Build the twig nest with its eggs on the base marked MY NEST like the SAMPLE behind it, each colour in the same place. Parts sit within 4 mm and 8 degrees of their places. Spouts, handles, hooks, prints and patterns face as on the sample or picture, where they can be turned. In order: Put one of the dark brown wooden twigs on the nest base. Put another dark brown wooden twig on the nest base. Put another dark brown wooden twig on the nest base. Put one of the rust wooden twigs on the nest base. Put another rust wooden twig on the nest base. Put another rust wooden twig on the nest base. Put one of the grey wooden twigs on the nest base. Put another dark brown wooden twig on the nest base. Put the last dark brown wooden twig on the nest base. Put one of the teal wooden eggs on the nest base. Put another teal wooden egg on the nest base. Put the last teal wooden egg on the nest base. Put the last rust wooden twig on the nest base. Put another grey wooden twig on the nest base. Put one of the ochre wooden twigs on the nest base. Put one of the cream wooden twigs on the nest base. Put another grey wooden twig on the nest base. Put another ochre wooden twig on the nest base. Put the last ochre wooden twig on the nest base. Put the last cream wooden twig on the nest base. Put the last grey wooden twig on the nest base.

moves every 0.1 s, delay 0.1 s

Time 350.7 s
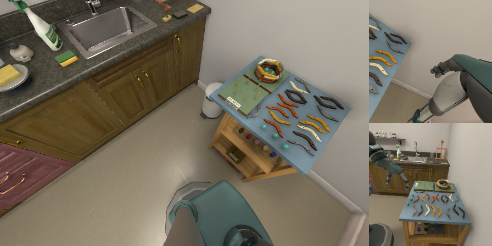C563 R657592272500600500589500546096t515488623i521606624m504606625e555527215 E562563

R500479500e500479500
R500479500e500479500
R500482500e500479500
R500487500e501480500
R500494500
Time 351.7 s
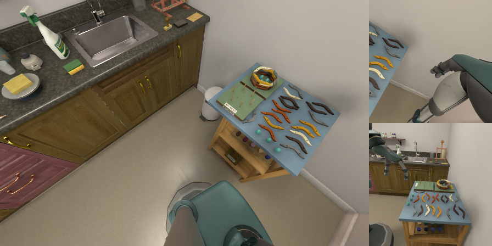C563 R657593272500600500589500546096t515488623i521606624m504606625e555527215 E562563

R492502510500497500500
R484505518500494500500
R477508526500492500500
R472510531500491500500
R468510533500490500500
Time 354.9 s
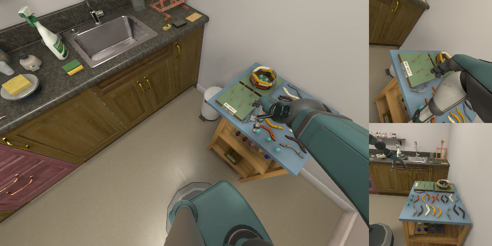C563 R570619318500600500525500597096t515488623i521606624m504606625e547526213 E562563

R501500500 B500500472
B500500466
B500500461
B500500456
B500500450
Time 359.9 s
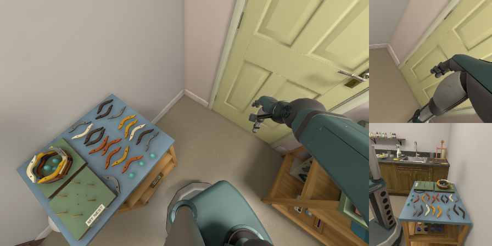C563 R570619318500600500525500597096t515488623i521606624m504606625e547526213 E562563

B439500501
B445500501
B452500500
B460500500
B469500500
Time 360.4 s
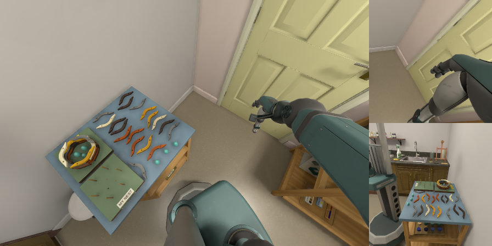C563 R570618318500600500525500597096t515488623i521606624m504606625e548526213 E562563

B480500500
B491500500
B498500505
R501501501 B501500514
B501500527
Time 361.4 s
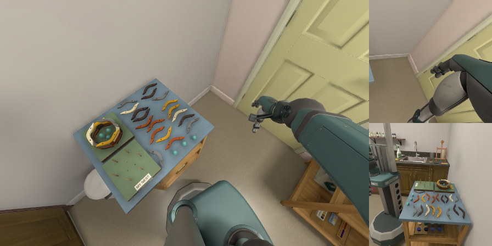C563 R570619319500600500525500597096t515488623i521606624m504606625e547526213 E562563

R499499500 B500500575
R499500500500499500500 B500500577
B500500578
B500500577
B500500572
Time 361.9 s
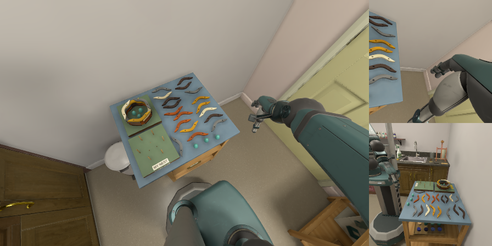C563 R570619319500600500524500597096t515488623i521606624m504606625e547526213 E562563

B500500567
B500500560
B500500551
R501499500 B500500541
B500500530
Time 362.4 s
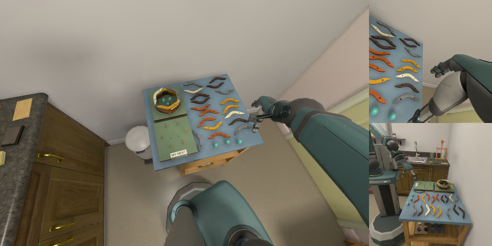C563 R570619319500600500524500597096t515488623i521606624m504606625e547526213 E562563

B500500518
R501500499 B500500507
R501500499501501500500
hold
R500500500500500500500
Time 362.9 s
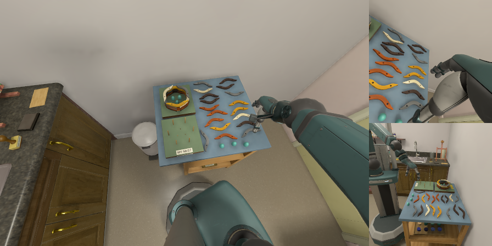C563 R570619318500600500524500597096t515488623i521606624m504606625e547526213 E562563

hold
hold
hold
Rm500498500
Ri498500500m500481499
Ri496500500m500456485
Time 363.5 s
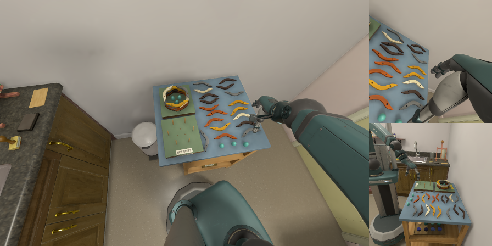C563 R570619318500600500524500597096t515488623i521606624m504605625e547526213 E562563

Ri495500500m501444462
Rm502457456
Ri498500500m502481467
Rm501495486
Rm501498493
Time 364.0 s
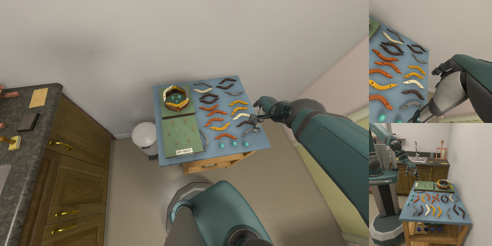C563 R570619318500600500524500597071t515488623i516604624m506544580e547526213 E562563

Rt500501500i499499500m500500495
R498502503500499500500t500511501i499489501
R494504507500498500500t500514501
R487509515500497500500t500515501i500485501
R479514523501495501500t500513500i500487500
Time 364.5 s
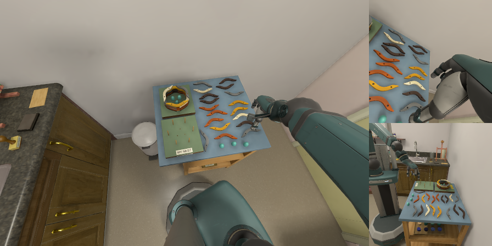C563 R568620321500600500522500597055t515499624i515595625m506544574e548526215 E562563

R472518528501493501500t500513500i500487500
R468520529501492501500t500513500i500488500
R465520529501492501500t500512500i500488500
R463520528501492501500t500510500i500488500
R461520527501492501500t500509500i500495500
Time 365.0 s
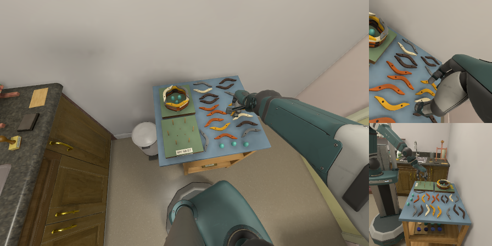C563 R553630335499600501509500600027t515517624i515575625m506544574e549528231 E562563

R460519525501493501500t500507500i500495500
R460519523501493501500t500502500i500496500
R462517520501494501500i500499500
R468514515501495501500t500505499i500494499m500500499
R477509510501496501500t500500499i500499500m500500501
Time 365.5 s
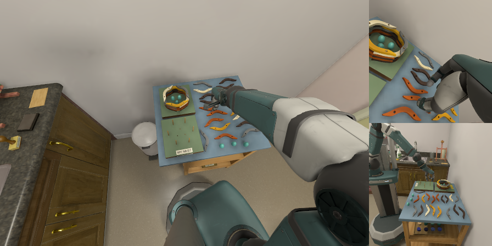C563 R533640348497600501497499600017t515524624i515569625m506544574e545534247 E562563

R487504505t500505499i500494499m500500499
R495501501t500499500i500501500m500500501
Rt500504500i500496499m500500499
Rt500507499i501493499m500500497
Rt500499501i500502501m500500501
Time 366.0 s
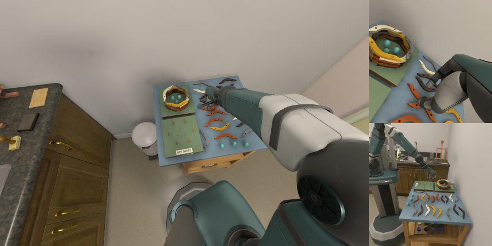C563 R529642350497600502494498600011t515528624i515565625m506544573e543536251 E562563

R501501503500499499500
R503503508501498498500m500500502
R508506518502496496500
R513510528504493493500
R518513536505491490500
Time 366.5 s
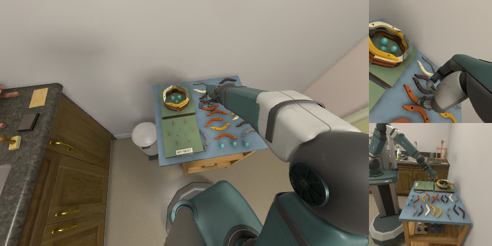C563 R531644356502600504489497599014t515526625i515567626m506544574e543538254 E562563

R521515540505490489500
R523515541505490488500
R525515541505491488500
R527516541505491488500
R528516540505491488500
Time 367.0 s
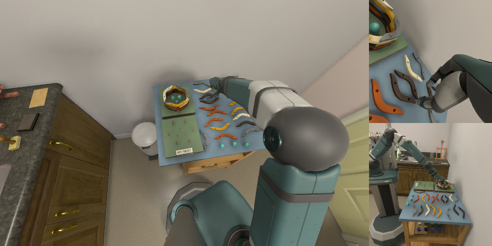C563 R543652377521597513471493595014t515526625i515567626m506544574e545550270 E562563

R529516538505491487500
R531516537505492487500
R532516536505492487500
R533517536504492487500
R531516533504493488500
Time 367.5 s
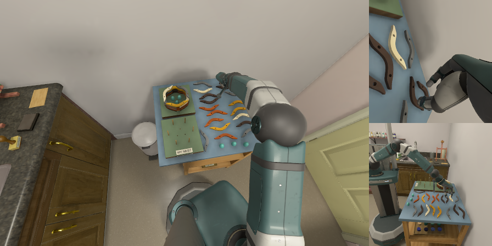C563 R560660398540588525454495589014t515526625i515567626m506544574e550567284 E562563

R530515529503494489500
R524513522503495491500
R515509514502497494500
R508505507501498497500
hold
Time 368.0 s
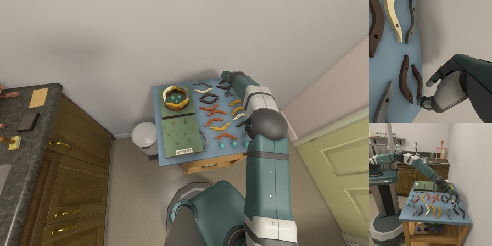C563 R573667411551580532446500584014t515526625i515567626m506544574e555585291 E562563

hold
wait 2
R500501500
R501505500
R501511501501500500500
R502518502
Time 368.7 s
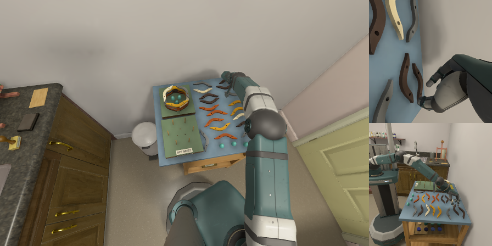C563 R573668411551579533446500584014t515526625i515567626m506544574e556587292 E562563

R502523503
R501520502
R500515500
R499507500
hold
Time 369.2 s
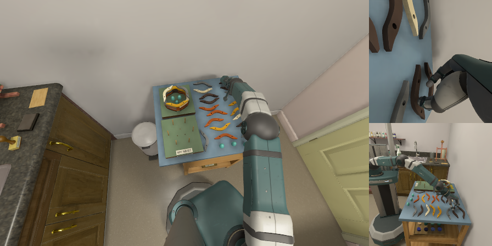C563 R574678412551579533446500584014t515526625i515567626m506544574e556594294 E562563

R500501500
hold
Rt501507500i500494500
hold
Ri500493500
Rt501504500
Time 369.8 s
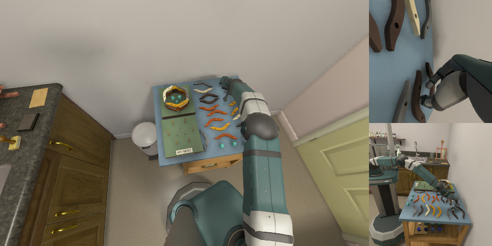C563 R574678412551579533446500584007t514531625i516562626m506544574e556595294 E562563

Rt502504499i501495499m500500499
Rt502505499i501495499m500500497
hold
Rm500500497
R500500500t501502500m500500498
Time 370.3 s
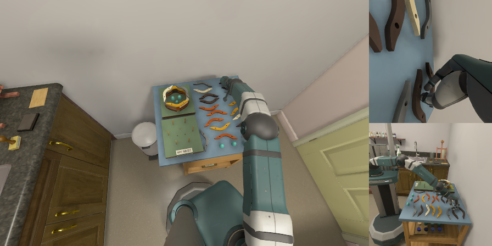C563 R574678412551579533446500584000t514536624i517556625m506544571e556595294 E562563

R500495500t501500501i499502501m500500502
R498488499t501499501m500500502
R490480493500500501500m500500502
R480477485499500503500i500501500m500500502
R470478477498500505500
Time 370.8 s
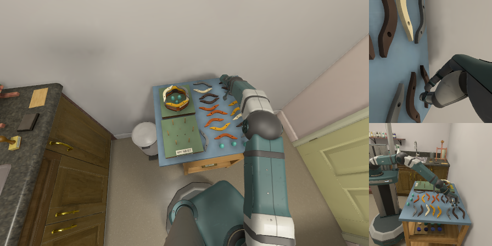C563 R571673410550580533446499584000t515536625i516558626m506544572e555590293 E562563

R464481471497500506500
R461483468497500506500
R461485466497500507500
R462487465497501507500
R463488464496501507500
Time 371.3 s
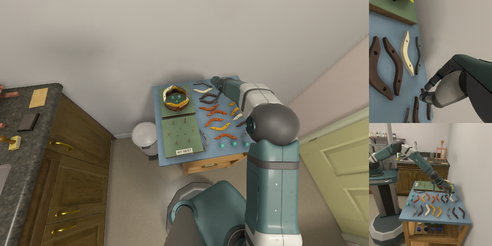C563 R551663394541586530446496584000t515535625i516558626m506544574e548568284 E562563

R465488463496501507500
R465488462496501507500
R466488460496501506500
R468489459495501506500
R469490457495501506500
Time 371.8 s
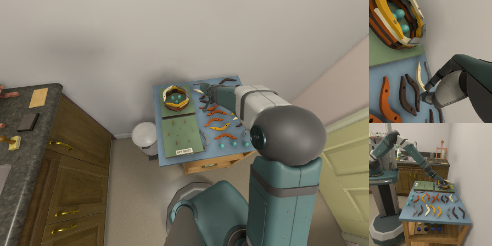C563 R532657373531592524448495585000t515535625i516558626m506544574e541553272 E562563

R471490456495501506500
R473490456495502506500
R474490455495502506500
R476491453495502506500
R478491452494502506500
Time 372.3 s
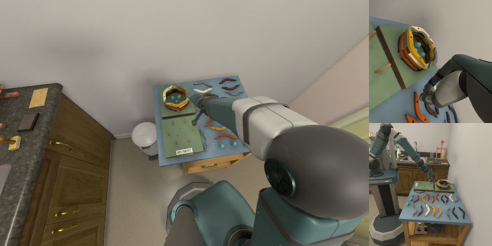C563 R518652349520597516450496587000t515535625i516558626m506544574e537541257 E562563

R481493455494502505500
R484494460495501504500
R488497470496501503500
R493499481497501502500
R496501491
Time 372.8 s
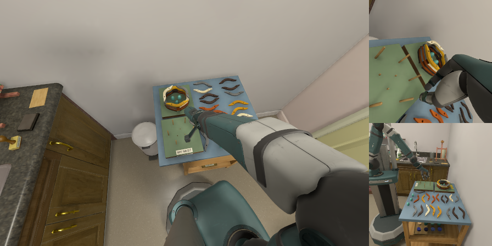C563 R509649328513599508453499588000t515535625i516558626m506544574e537533243 E562563

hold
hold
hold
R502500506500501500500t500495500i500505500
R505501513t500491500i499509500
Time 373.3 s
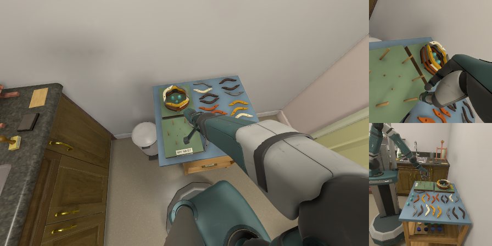C563 R509649327513599507453500588001t515535625i516558626m506544574e537532242 E562563

R509504524501502499500
R513506533501503499500
R518506541501504499500
R522506544501504498500
R525507545501504498500
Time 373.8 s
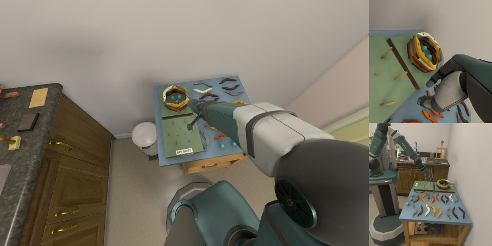C563 R515652343515599507458500591013t515527625i515567626m506544574e537537252 E562563

R527507544502504498500
R529507543502504498500
R531507542502504498500
R532507540501504498500
R533507539501505499500
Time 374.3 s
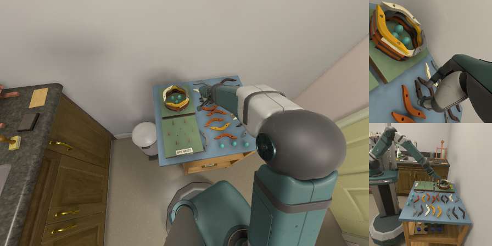C563 R530656367519598507465500594014t515527625i515567626m506544574e540548267 E562563

R535507538502505499500
R536507537502504498500
R537507535501503498500
R539508534501504498500
R540508533501504498500
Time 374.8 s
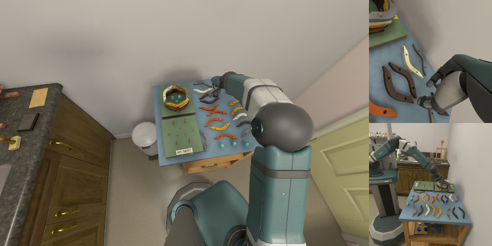C563 R549660387522597506473500596014t515527625i515567626m506544574e547561280 E562563

R540508532501504498500
R541508530501504498500
R542509529501504498500
R539509526501503498500
R534509522501503498500
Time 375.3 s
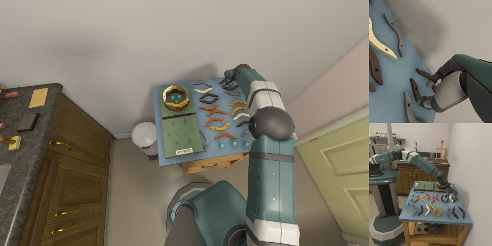C563 R571665403525597505480501598014t515527625i515567626m506544574e556581290 E562563

R525507515
R515506508501501499500
R507503503
hold
hold
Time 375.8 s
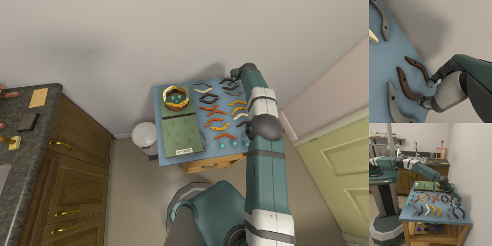C563 R580668409527596505482500598014t515527625i515567626m506544574e561596294 E562563

hold
hold
R500505500
R500510500
R500517501
R500522501
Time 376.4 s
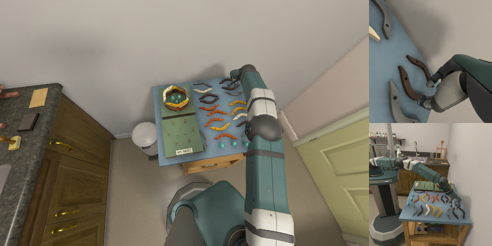C563 R580671409527596505482500598014t515527625i515567626m506544574e561598294 E562563

R500520500
R500513500
R500505500
hold
hold
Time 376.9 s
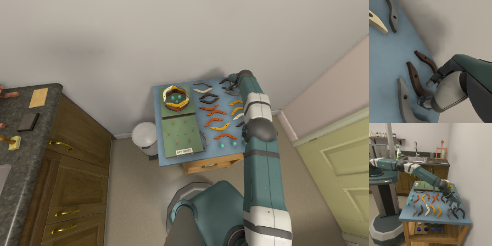C563 R580678409527596505482500598014t515527625i515567626m506544574e561604294 E562563

hold
R500501500
R500502500
R500503500
R500502500
R500503499
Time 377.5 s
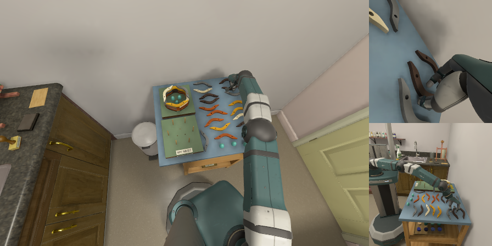C563 R580679409527596505482500598014t515527625i515567626m506544574e561605295 E562563

R500503499
R500502500
R500502500
R500503500
R500505500t500500499
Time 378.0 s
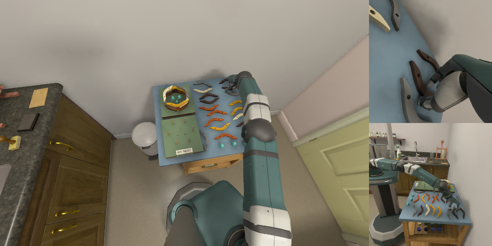C563 R580680409527596505482500598014t515526625i515567626m506544574e561605295 E562563

R500500500i500501499
hold
hold
hold
Ri500500501
hold
